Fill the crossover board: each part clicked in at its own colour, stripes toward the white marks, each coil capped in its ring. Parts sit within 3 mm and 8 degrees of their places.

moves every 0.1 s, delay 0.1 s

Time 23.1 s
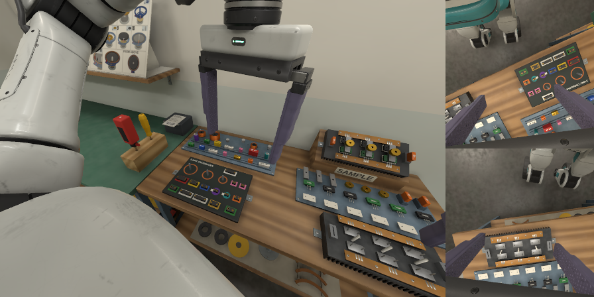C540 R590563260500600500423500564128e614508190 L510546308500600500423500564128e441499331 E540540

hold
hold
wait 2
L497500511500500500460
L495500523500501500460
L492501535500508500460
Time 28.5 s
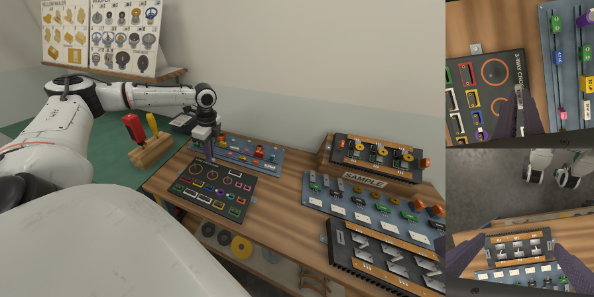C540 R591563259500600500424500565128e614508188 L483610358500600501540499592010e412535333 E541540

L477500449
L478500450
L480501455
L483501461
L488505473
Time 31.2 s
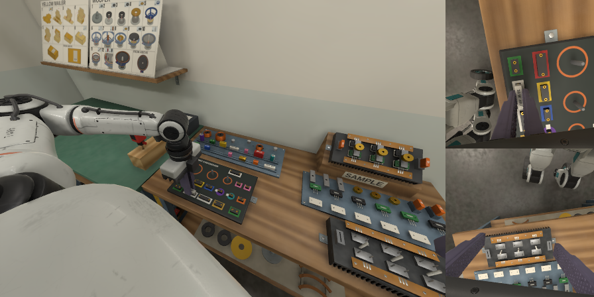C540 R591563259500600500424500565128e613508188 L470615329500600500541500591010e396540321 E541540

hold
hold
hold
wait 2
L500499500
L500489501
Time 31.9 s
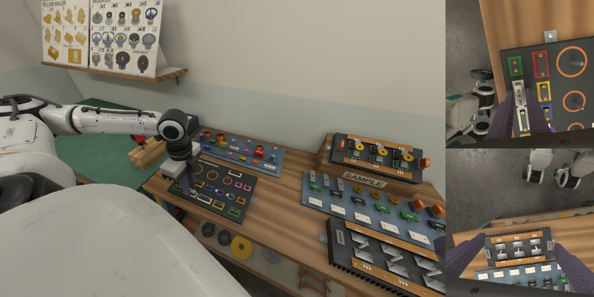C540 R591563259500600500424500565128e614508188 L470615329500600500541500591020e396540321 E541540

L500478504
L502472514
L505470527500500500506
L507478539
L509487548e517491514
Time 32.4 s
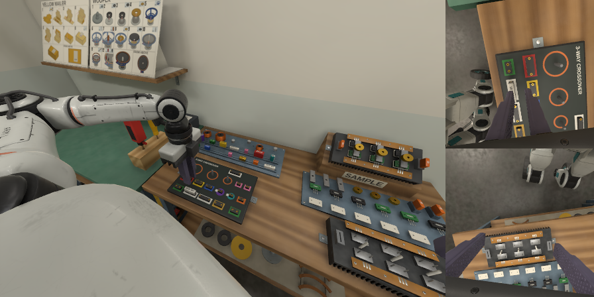C540 R591563259500600500424500565128e614508188 L472602338500600500541500591020e399538324 E541540

L509495552e520490515
L510499553e522490516
L509500554
L509501554
L510502554
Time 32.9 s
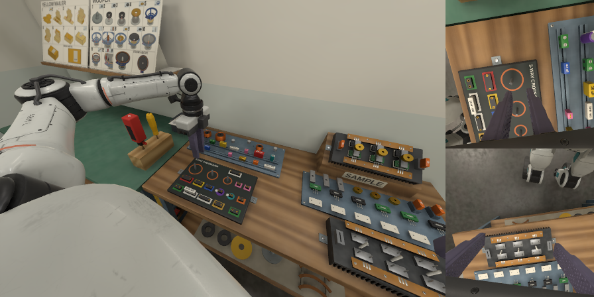C540 R591563259500600500424500565128e613508188 L476599364500600499541501591026e408534331 E541540

L509502552
L507510541
L505518529
L502522516
L500520505
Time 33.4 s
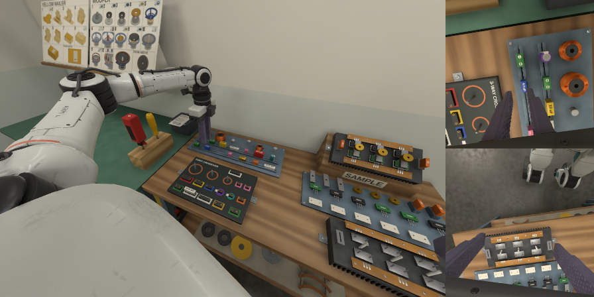C540 R591563259500600500424500565128e613508188 L480604388500600499541501591026e424534339 E541540

L500512500
hold
hold
hold
L500509501e501498500
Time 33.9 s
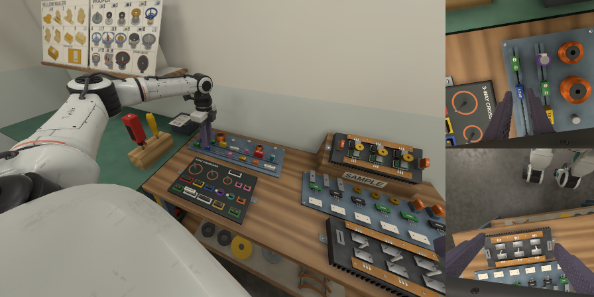C540 R591563259500600500424500565128e614508188 L480609389500600500541500591026e424535339 E541540

L500518501
L500517500
L499512499
L500506500
hold
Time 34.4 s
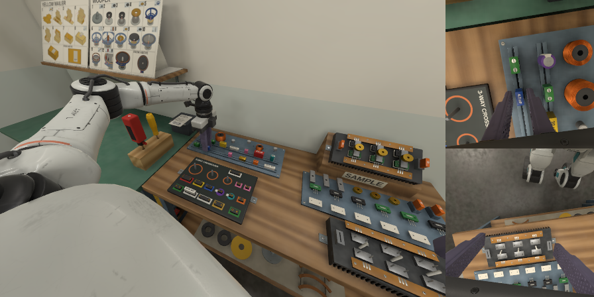C540 R591563259500600500424500565128e614508188 L480616389500600500541500591026e425536339 E541540

hold
L500500500500500500473
hold
hold
hold
hold
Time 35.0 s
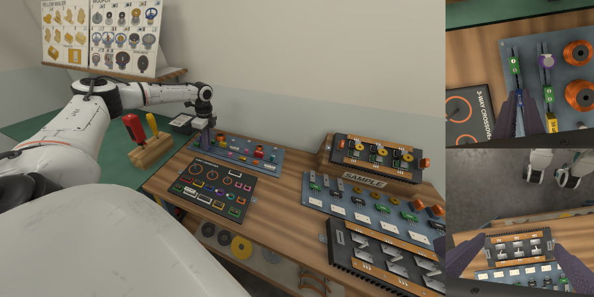C540 R591563259500600500424500565128e614508188 L480616389500600500541500591011e425536339 E541540

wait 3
L500488500
L500477497
L502477483
L504483467
L505490455
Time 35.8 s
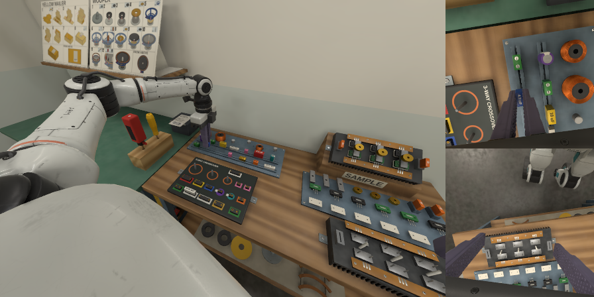C540 R591563259500600500424500565128e614508188 L480609386500600500541500591011e422534338 E541540

L505497448
L506500445
L506500445
L506500445e492498495
L506501445
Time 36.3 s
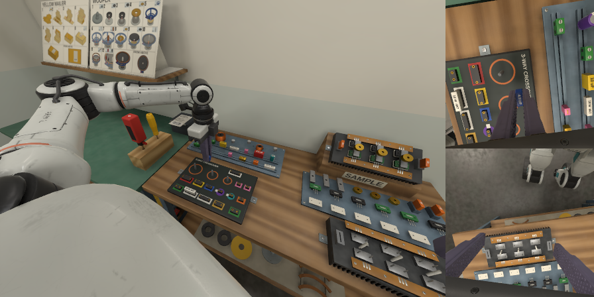C540 R591563259500600500424500565128e614508188 L484606355500600501541499591011e412535333 E541540

L505504451
L504507460
L503513477
L501517492
L500512499
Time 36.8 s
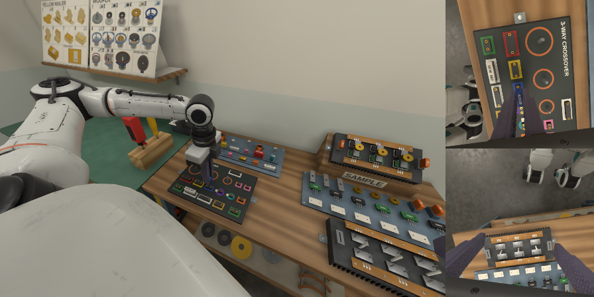C540 R591563259500600500424500565128e614508188 L486609335500600501541499591011e411535333 E541540

hold
hold
hold
L500502500
L500504500
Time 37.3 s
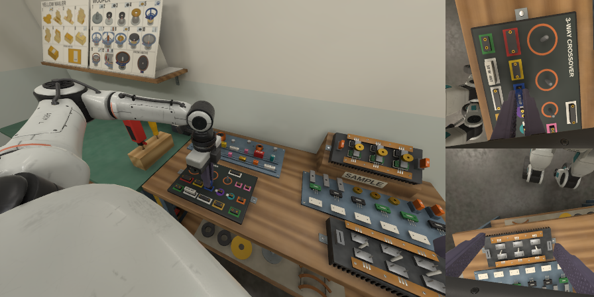C540 R591563259500600500424500565128e614508188 L486612335500600500541500591011e412536333 E541540

L500505500
L500506500
L500508500
L500511500
L500515500
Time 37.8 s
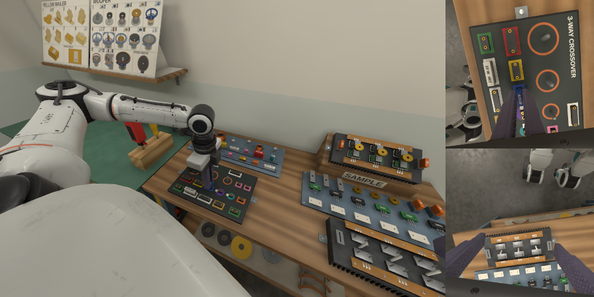C539 R591563259500600500424500565128e614508189 L486615335500600500541499591011e412537334 E541540

L500516500
L500514500
hold
L500507500
L500500500
L500498500
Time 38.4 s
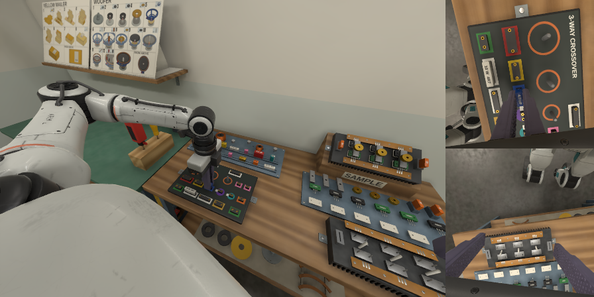C540 R591563259500600500424500565128e614508188 L486615335500600500541500591011e412537334 E541540

hold
hold
hold
L500498500500500500510
hold
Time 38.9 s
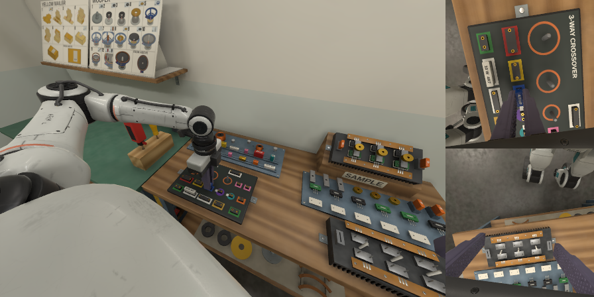C540 R591563259500600500424500565128e613508188 L486615335500600500541500591011e412537333 E541540

hold
hold
L500498500
L500489500
L500478502
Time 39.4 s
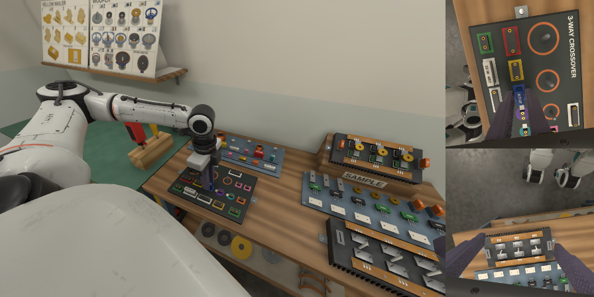C540 R591563259500600500424500565128e614508188 L486613335500600500541500591021e412536333 E541540

L504470508
L509467517500500500504e510487504
L516477531e517487508
L522490543e527491512
L525498548e531494513
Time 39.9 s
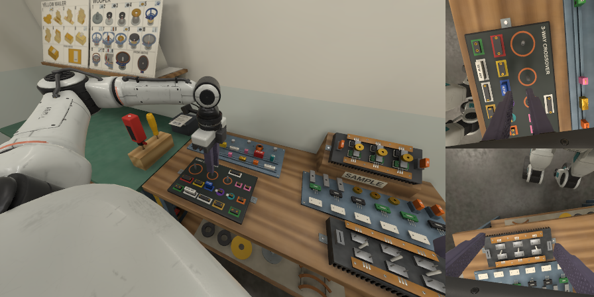C540 R591563259500600500424500565128e614508188 L492600346500600500541500591025e415532335 E541540

L525500549e532497512
L525501549e535497511
L524503548e535497509
L519510538
L513518527
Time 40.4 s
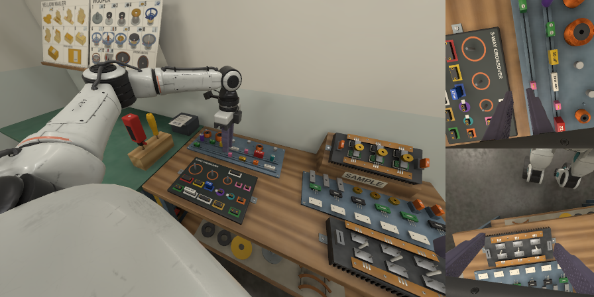C540 R591563259500600500424500565128e613508188 L505600372500600499541501591025e434530341 E541540

L507522514
L502520505
L500512501
hold
hold
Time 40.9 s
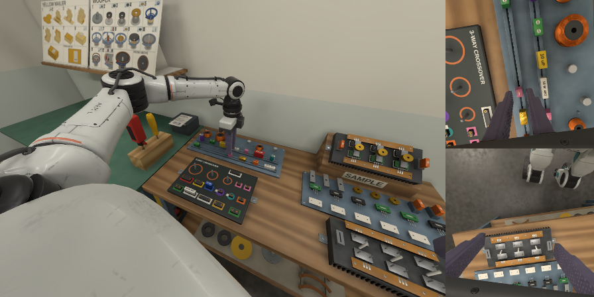C540 R591563259500600500424500565128e614508188 L507609377500600500541500591025e441533343 E541540

hold
L500509500
L500517499
L500517500
L500512500
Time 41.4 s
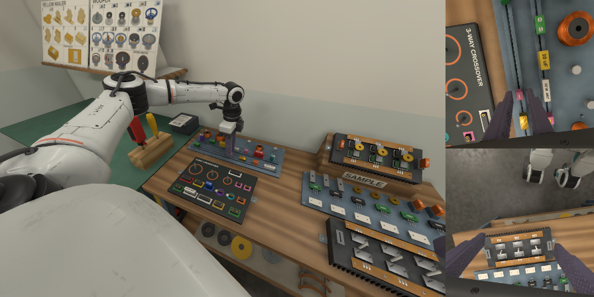C540 R591563259500600500424500565128e614508188 L507614377500600500541500591025e441535343 E541540

L500506500
hold
hold
L500500500500499500474
hold
hold
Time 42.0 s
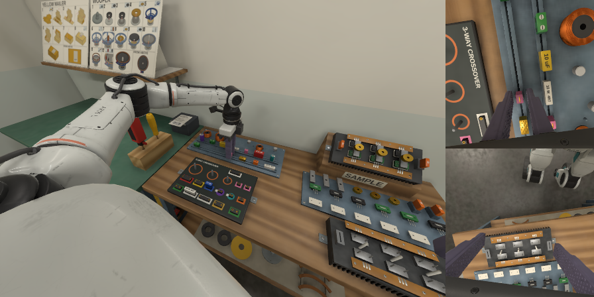C540 R591563259500600500424500565128e614508188 L507616377500600500540500592025e441536343 E541540

hold
hold
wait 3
L500488499
L500477497
L502471485e494486498
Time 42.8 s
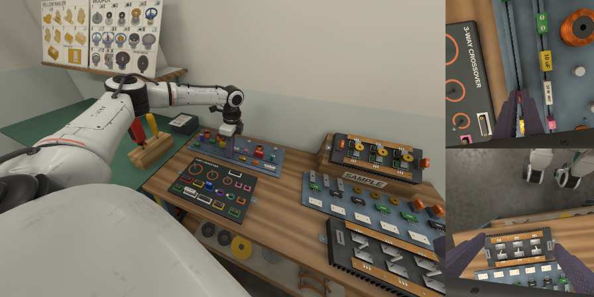C540 R591563259500600500424500565128e614508188 L507614377500600500540500592010e441535343 E541540

L505471471e494486498
L508480459e494490498
L509491450e497495499
L509498446e498495499
L509502447
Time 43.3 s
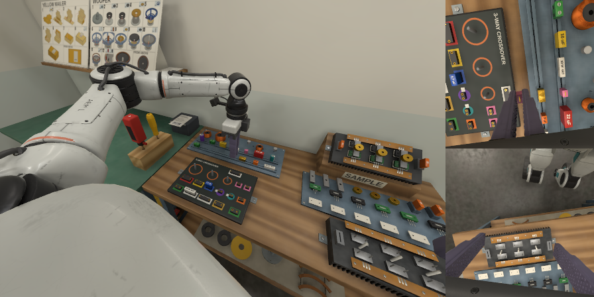C540 R591563259500600500424500565128e614508188 L511602356500600501540499592010e437529342 E541540

L508511455
L506520467
L503523483
L501520494
L500512499
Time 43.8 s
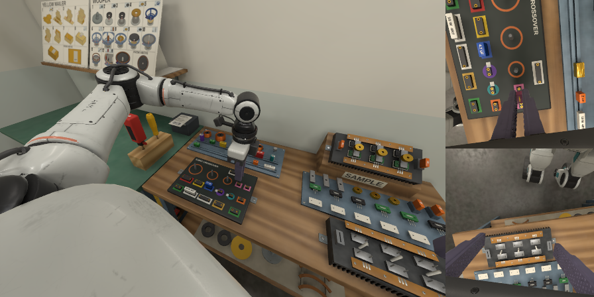C540 R591563259500600500424500565128e614508188 L514609339500600501540499592010e440531343 E541540

hold
hold
hold
L500502501500501500500
L501504501
L500505500
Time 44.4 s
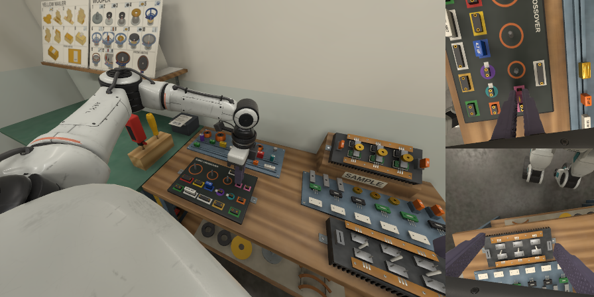C540 R591563259500600500424500565128e614508188 L514612339500600500541500591010e440533343 E541540

L500506500
L500508501
L500512500
L500515500
L500517501
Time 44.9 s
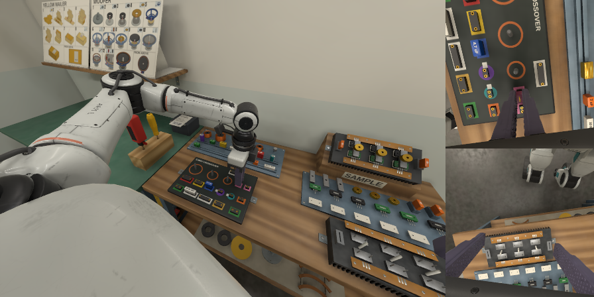C539 R591563259500600500424500565128e614508189 L515615339500600501541499591010e441534343 E541540

L499517501
hold
L499506501
L499500501
L500498501e499496500
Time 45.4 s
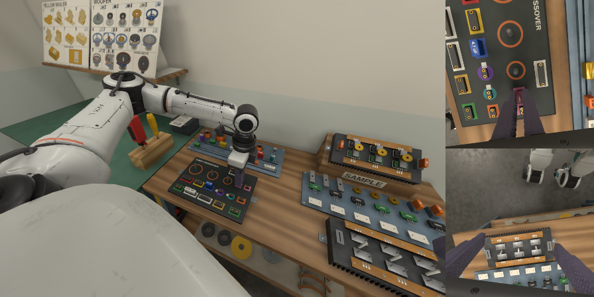C540 R591563259500600500424500565128e614508188 L514615339500600500541500591010e440534343 E541540

Le500496500
hold
hold
L500498501500500500510
hold
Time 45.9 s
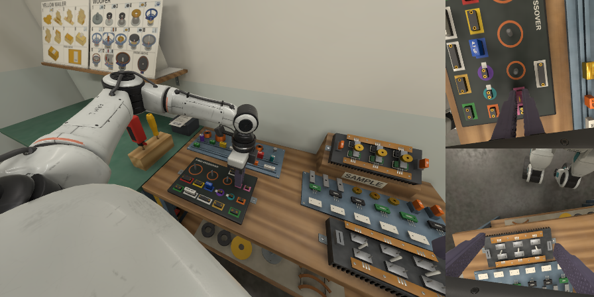C540 R591564259500600500424500565128e614509188 L514616338500600500541500591010e441534343 E541540

hold
hold
hold
hold
L500498499
L500489499
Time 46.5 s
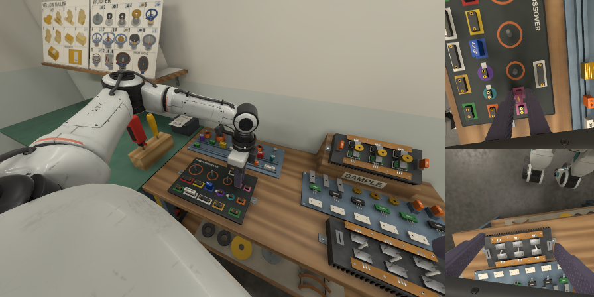C540 R591564259500600500424500565128e614509188 L514615339500600500541500591020e441534343 E541540

L501479501
L505470507
L511468515500500500505
L521478527e519489500
L529491537
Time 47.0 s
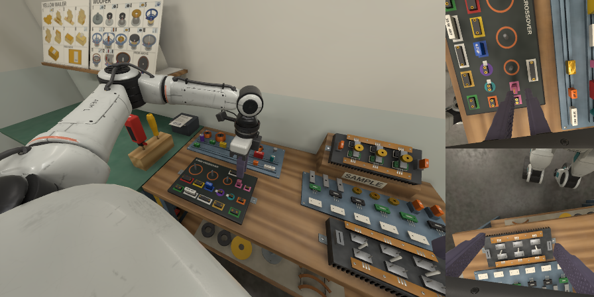C540 R591564259500600500424500565128e614509188 L518602344500600500541500591020e444528343 E541540

L532498541
L531502540
L525510532
L517518521
L509521511e510506499
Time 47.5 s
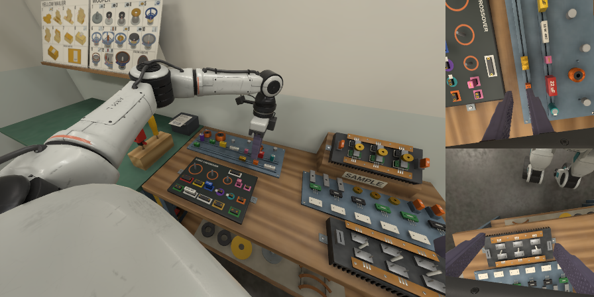C540 R591563259500600500424500565128e613508188 L532601362500600499541501591025e460530343 E541540

L503520504e504505500
L500512501
hold
hold
hold
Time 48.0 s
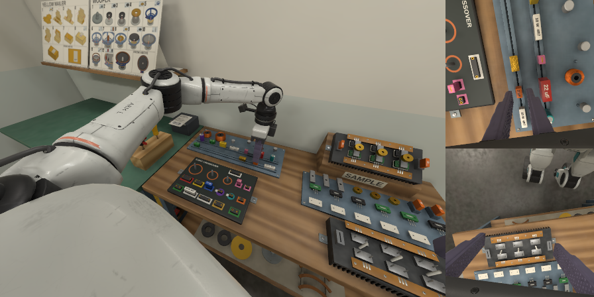C540 R591563259500600500424500565128e614508188 L534609365500600500541500591025e463533343 E541540

L500509499
L500517499
L499517500
L500511500
L500505500
